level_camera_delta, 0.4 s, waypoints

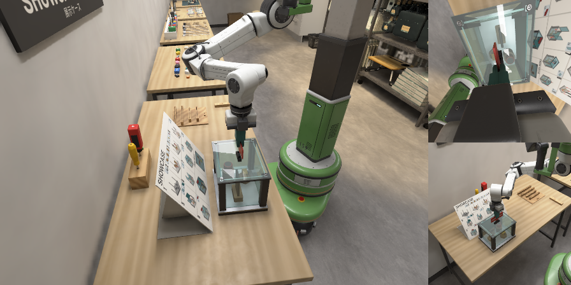R 70 520 688, 0 100 0, -99 0 -10, 3. Base. Camera 768, -2 60 80, 100 4 0

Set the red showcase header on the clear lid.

R498502500501499500497 B500500500
